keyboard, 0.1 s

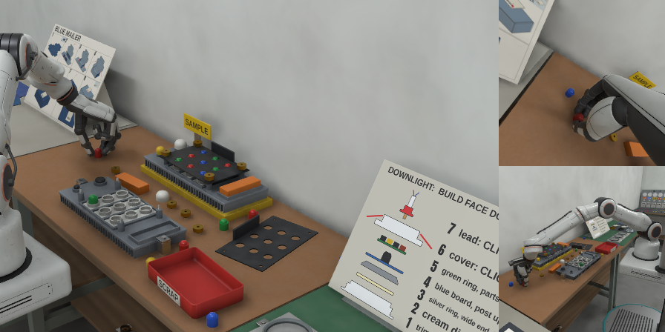R -442 883 2062, 0 100 0, 88 0 47, 16, tips 22 46 176, 33 83 178, 9 83 178, -14 57 87, -30 57 78. Base. Camera 909, 1 41 91, 100 -1 0

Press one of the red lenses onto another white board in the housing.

> d1 r10 s4 x15 ring 0 0 -1 little 0 0 -1
